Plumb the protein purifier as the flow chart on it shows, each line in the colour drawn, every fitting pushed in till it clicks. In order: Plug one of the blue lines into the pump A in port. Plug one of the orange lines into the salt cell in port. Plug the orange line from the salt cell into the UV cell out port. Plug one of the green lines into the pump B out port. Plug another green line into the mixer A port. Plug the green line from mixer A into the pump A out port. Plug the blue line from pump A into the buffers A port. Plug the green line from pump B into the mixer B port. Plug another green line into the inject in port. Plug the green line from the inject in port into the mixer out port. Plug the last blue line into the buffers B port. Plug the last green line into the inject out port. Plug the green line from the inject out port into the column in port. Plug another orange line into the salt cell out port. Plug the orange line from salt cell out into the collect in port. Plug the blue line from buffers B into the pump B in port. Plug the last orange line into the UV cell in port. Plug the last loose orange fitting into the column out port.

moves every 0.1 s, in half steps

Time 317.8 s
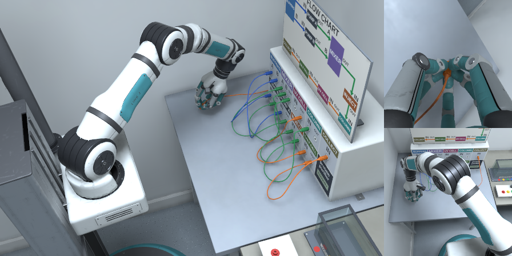C546 R480781546450586489482502598008t500487644i512496644m507509643r493510643l489495643e461666487

R430492464499532508500i480506485m486482483l521508484
R422494461497532508500t500516489i479506485m486481482r512482485l522508484
R419494458497532508500t500517489i478507484m485480481r512481484l523508483
R417494458496532507500
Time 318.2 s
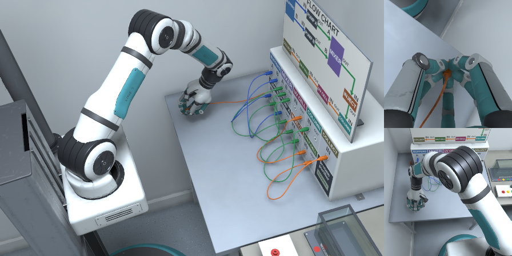C546 R463780538444583501506503600007t500488644i512496643m507509643r494510643l489496643e457652482

R417494458494532504500
R418494460492530504500
R418494460491528501500
R419494458490526499500
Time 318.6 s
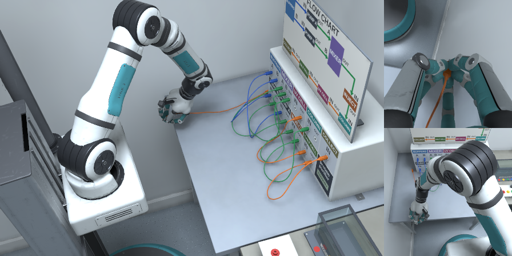C546 R445779530443582510529509595007t500488644i512496643m507509643r494509643l489496643e449642478

R416494460491524497500
R416494460491524497500
R416494460491522495500
R418494460492518493500
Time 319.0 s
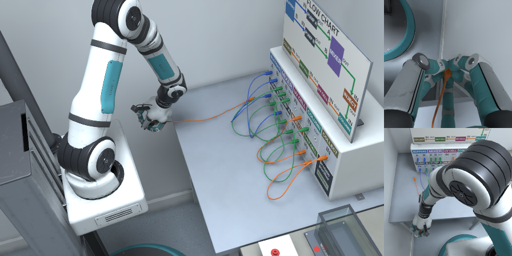C546 R427778521448584514547514587007t500488644i512496643m507509643r494509643l489496643e439633473

R430494462492516491500
R452492467494516487500
R481488475494520485500
R515486482496526486500
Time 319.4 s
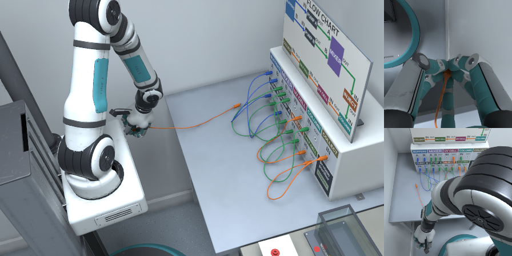C546 R417777515459590516559513579007t500488644i512496643m507509643r494509643l489496643e429626468

R540484488496530486500
R554484490496532486500
R558484492499534485500
R558484492499534485500
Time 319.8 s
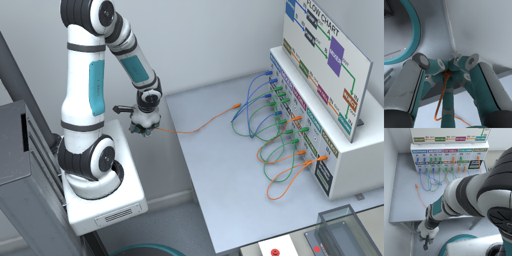C546 R428774513473594522578508562007t500488644i512496643m507509643r494509643l489496643e428622460

R558484492501534485500
R559484492501534485500t500517488i478506485r511481485l522508483
R559484492501534485500
R559484492503534486500
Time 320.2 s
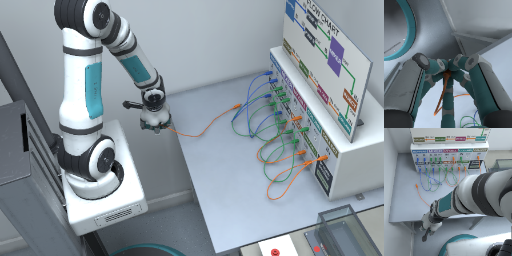C546 R441770512490596528592498540007t500488644i512496644m507509643r493509643l489496643e427619454

R558484490504536487500
R560486490504536487500
R559488492504534487500
R561488493504534487500
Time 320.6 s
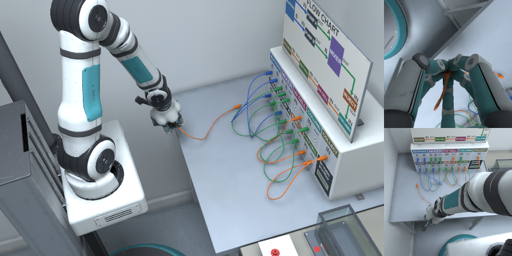C546 R455767510507595531598489514007t500488644i512496644m507509643r493509643l489496643e427618450

R562488491506536487500
R561488493509536486500
R562488491509534486500
R562488491508534488500
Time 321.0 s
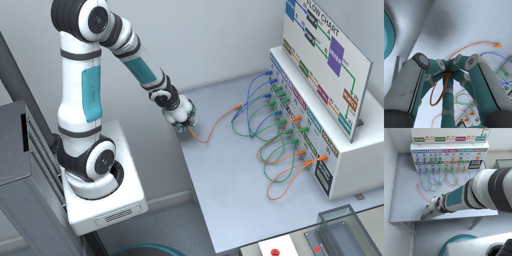C546 R470765509524592532597479486007t500488644i512496644m507509643r493509643l489496643e428617448

R562490491509534491500
R562490491512534489500
R564488492513534487500
R564488492513534487500
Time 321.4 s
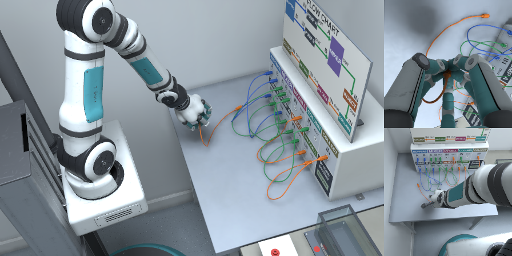C546 R484762508539586531588474460007t500488644i512496644m507509643r493509643l489496643e431618449

R562488491514534490500
R564488492515532488500
R564488492517532487500
R564488492517532487500
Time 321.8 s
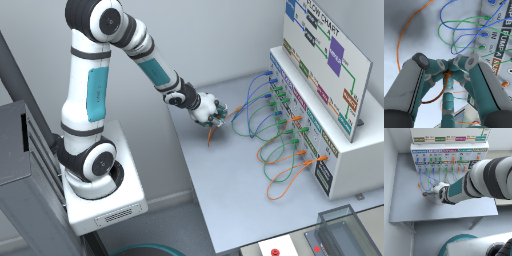C546 R499760506554579529573474437007t500488644i512496644m507509643r493509643l489496643e435620451

R564488492518530489500
R562490491518530489500
R561492493519530487500
R559494492521528486500
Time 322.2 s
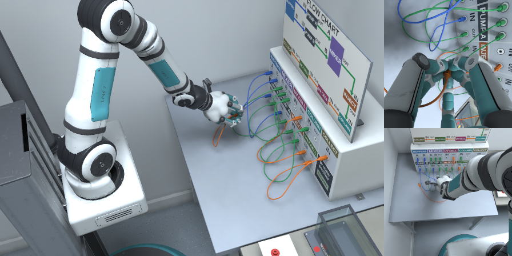C546 R513758505566570526554479418007t500488644i512496644m507509643r493509643l489496643e440623455

R561492493523526487500
R562490491523526487500
R559492492524526485500t501518487i479505484m484480480r511482486
R559494492524524485500
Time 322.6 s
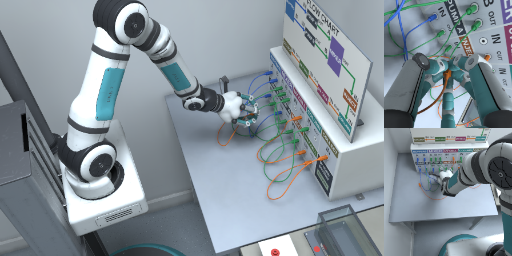C546 R526756504576560523537488408007t500488644i512496644m507509643r493509643l489496643e447628458

R559492492526522485500
R559492492528522486500
R557494494528520486500
R551496498528518484500
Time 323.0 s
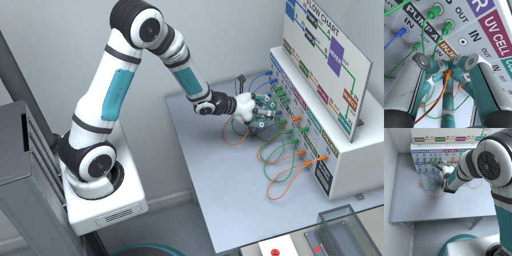C546 R541755503587546520518507402007t500488643i512496644m506509643r493510643l489496643e455634462

R544498500528516484500
R537502504528512486500
R528502505525510489500
R518502502517506493500
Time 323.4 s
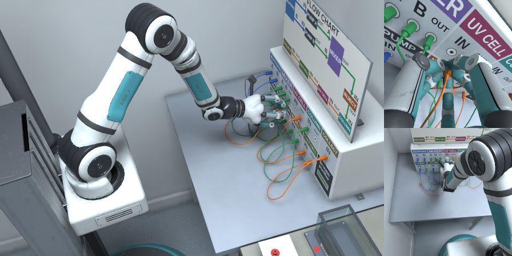C546 R550755504593533518510526404007t500488643i512496644m506509643r493510643l489496643e461641465

R509500499510502495500
hold
hold
hold
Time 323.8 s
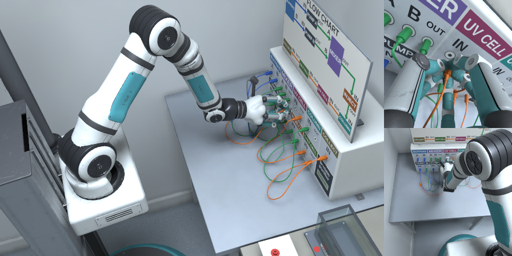C546 R551755504593530519510530405007t500488643i512496644m506509643r493510643l489496643e462642466

hold
hold
hold
R506496500499500502500
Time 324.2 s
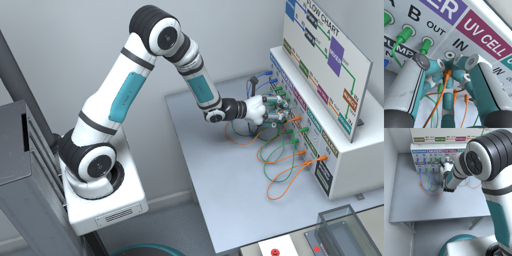C546 R551755504593530519510530405007t500488643i512496644m506509643r493510643l489496643e462642466

R514496503498500506500
R516496503
R512498502t500516489i477508482m486480482r514480483l523508482
R508498501
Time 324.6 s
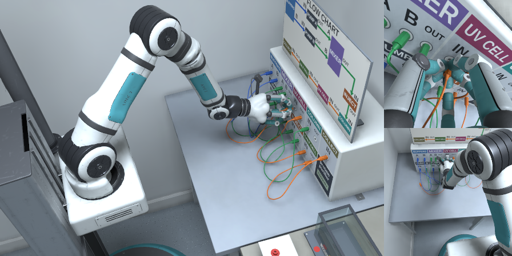C546 R554755505593533519509529405007t500488643i512496643m507509643r493510643l489496643e463642465

R508496501
hold
hold
hold
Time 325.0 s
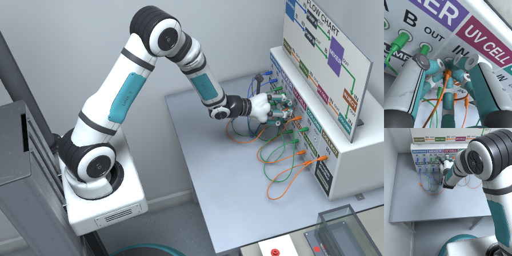C546 R555755505593533519509529405007t500488643i512496643m507509643r494510643l489496643e463642465

R504498499503498492500
R504500499503498484500t500523482i469510472m480473471r519473472l531511472
R504502499504498480500t500525480i467511468m479472468r520472469l533512469
R506500502504498480500
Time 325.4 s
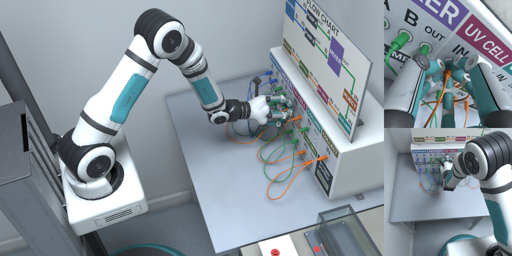C546 R555755505595524520513530405006t500488643i511497643m506508643r494509642l489496643e465646467

R510498501504498487500m479472468
R514498503
R516496503
R520496504
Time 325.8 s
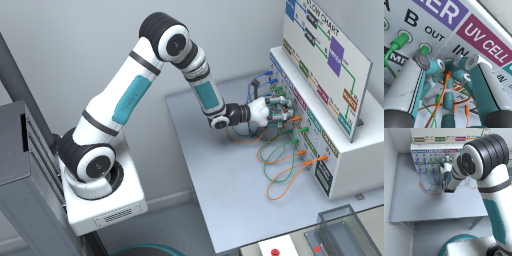C546 R556756505596519521515530406006t500489643i511497643m506509643r494509642l489496642e467649469

R522498505
R522498505
R520500504500500500500
hold
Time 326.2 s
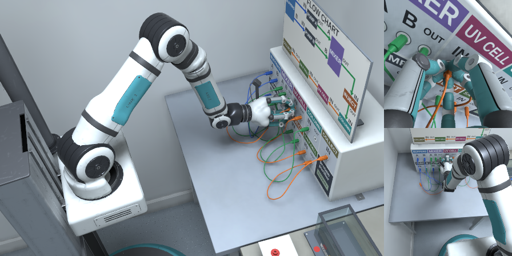C546 R557756506596519521515530406006t500489643i511497643m506509643r494509642l490496642e468649468

hold
R510500501
R503498499i467510470m479472469r519472471
R501498498t500517488i475508480m484479480r514479481l524508481
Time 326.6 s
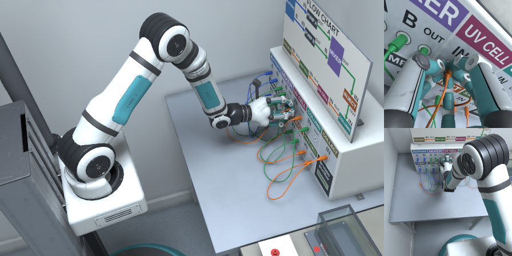C546 R557756506596519521515530406006t500488643i511497643m507509643r494509642l490496642e468649468

R501498498t500502498i493502495m496495495r503495496l506503496
R499498497t500491503i508497503m505508503r494507504l491498504
Rt500489504i510496504m507510504r492510505l489497505
R498498499t500489504i511496504m507511505r491510505l488497505
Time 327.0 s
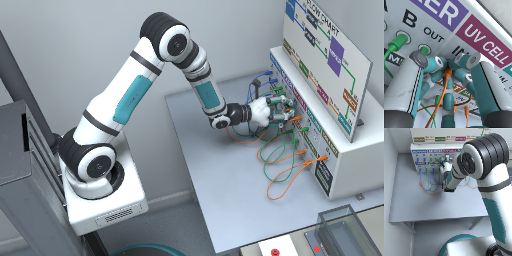C546 R557756506596519521515530406019t500481645i516495645m510513645r490514645l484495645e467649468

R494498498t500495501i506498502m504506502r496505502l493498502
R491496497m501502500l498500500
R487496494t500501499m499499499
R484496492t500501500i499500500r501499500
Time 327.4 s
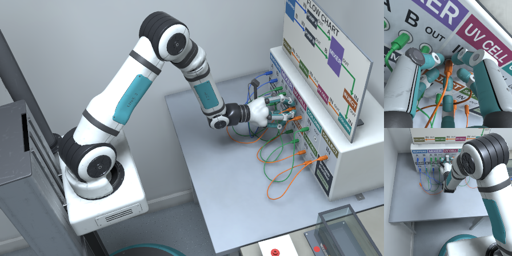C546 R555755505596519521515530406031t500477646i522493647m514519646r486519647l478493647e467648469

R480496491
R483494494499500504500
R489492496497500509500
R489488494494500519500
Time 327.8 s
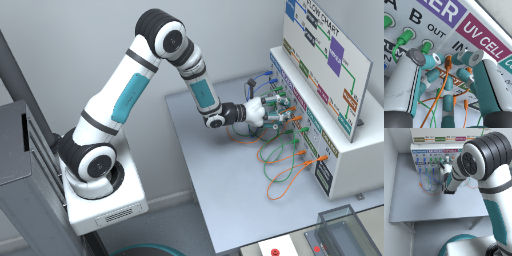C546 R552755505595523521514529405029t500477647i521493647m513518646r487518647l478493647e464645468

R484484492491500527500
R478482491490498530500
R473480493491498533500
R458478501488496530500
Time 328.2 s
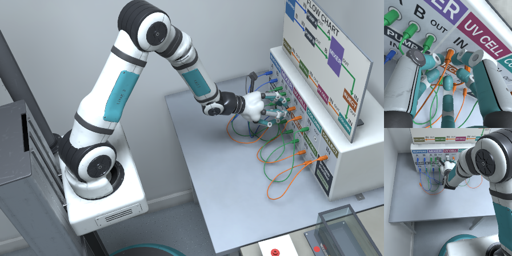C546 R548753503589541520510526404029t500477647i521493647m513518646r487518647l478493647e456634461

R441478508484494524500
R421476516477494518500
R410476525473492512500t500502500i498501500m500499500r501498500l502500500
R408484537471492511500t500502499i497501498m499498499r502497498l503501498
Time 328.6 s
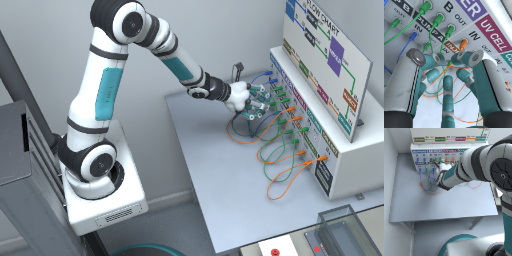C546 R531748507580559515511511401028t500478647i521493647m513518646r487518647l478493647e443625457

R415496546470492513500t500508496i488504494m493491495r508490494l512504494
R433514562472490516500t500501500i499501500m499499500r500499500l502500500
R454530575475490519500t500504498i494502497m496495497r504495497l506502497
R472546579478494522500t500508496i489504494m493491494r507490494l511503494
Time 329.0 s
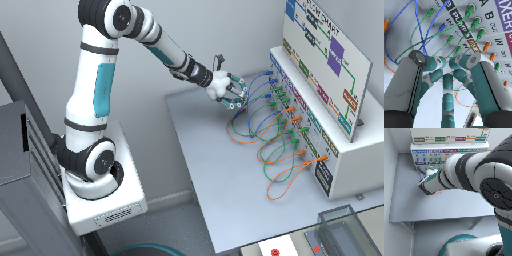C546 R516751520571570507518491402018t500482645i515495644m510514644r491513645l484495644e437626464

R483556577481496525500t500498501i502499501m501501501r499501501l498499501
R491564566486496529500t500501500i498501499m499498499r501498499l502501499
R496566556489496532500t500494504i509497505m505506505r495508505l492498505
R501568549493496534500r496506503
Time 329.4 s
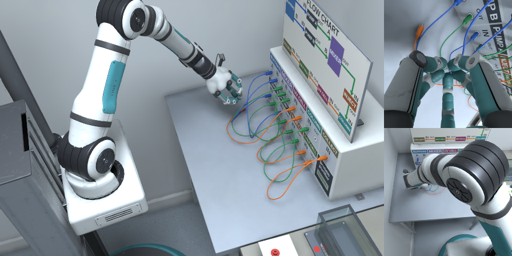C546 R513765536555584499523484404013t500483645i513496643m508511643r492510644l487495643e443638477

R503568543497496535500m503505503
R502560532501496534500
R501548522505496529500
R501532511506496521500
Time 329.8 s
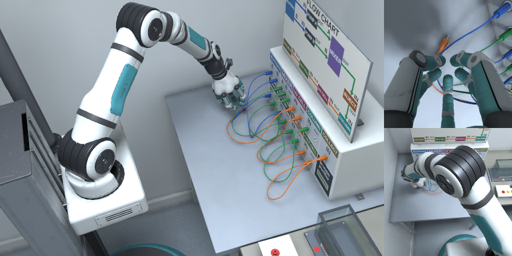C546 R513779544533594500529490405024t500480647i519494647m511516646r489516646l482494647e451649483

R499520504504496514500
R498506499502498507500
hold
R499498497
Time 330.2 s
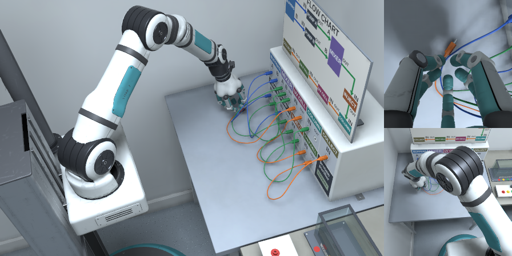C546 R513782545527596502531493405024t500480647i519494647m511516646r489516646l482494647e454651483

hold
hold
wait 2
R497498495
hold
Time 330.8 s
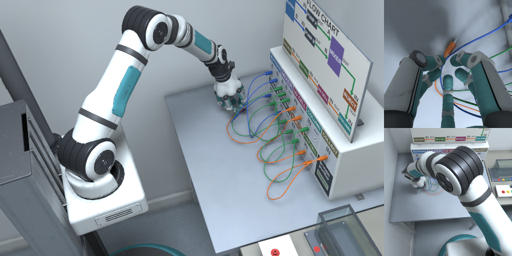C546 R513782545527596502531493405024t500480647i519494647m511516646r488516646l482494647e454651483

hold
hold
R502500501501500496500t500504500i497501500m498497500r502497500l503501500
R506500506505500491500t500506500i495502500m497496500r503496500l505502500
R511502512509500484500
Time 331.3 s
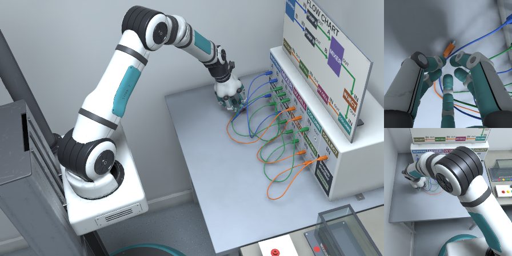C546 R513783545529596503531493405021t500482647i518494647m511515647r489515647l483494647e453651483

R513504517515498480500t500504498i495502498m497496498r503496498l505502498
R516508516521498482500t500509495i487504493m492489493r508489493l513504493
R516512509524498485500t500501500i499500500m500499500r500499500l501500500
R512514502523498493500t500498502m501501502l498499502
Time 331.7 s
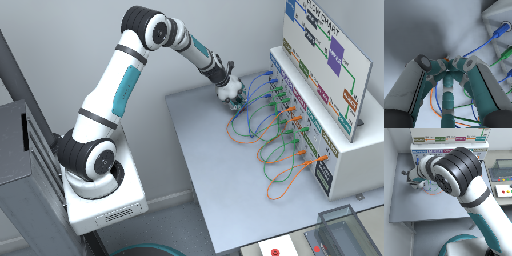C546 R518785549542589517532503405007t500489645i511496645m507509644r493509644l490497645e453651484

R505514497523498501500l497499502
R503510497516498501500t500499500
R503506497510498501500
R503506497
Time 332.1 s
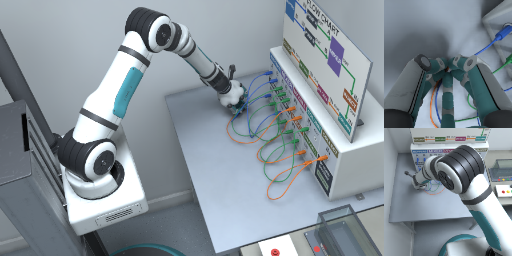C546 R519788550541587528533515407012t500486647i513496646m508511647r492511646l487496647e456652482

R505508497502500501500
R505508497
R501506498r499501501
R491504508r498502502
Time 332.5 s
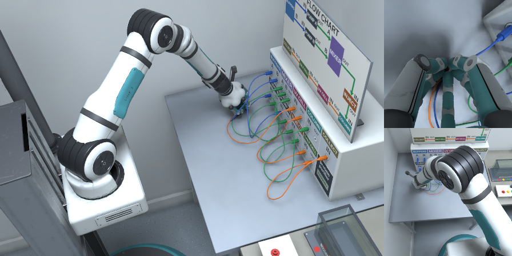C546 R520789550541587529533516407010t500486646i513496646m508511647r494509645l487495647e457653483

R482502517r497503503
R477502524r496504504
R477502526r495505504
R477500524r495505504
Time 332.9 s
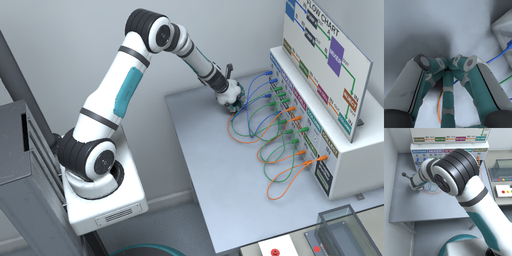C546 R516790555541587529533515407011t500486646i513496646m509511647r493510646l487495647e454654485

R480496523t500498500i502500500m501502500r494506503l498500500
R487484515t500495500i506498500m503504500r496505500l495499500
R492476504t500499500i502500500m501501500r501500498l499500500
R495480496498500499500t500497500i504499500m502503500r500501498l496499500
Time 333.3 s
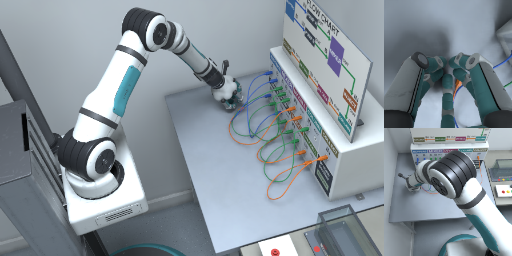C546 R513788559541587529533515407019t500483646i516495646m510513647r488515648l484495647e452654486

R494490494492500499500t500497500i503499500m502503500r500501499l497499500
R490492492485502499500
R485488489480504502500
R482484485477504507500
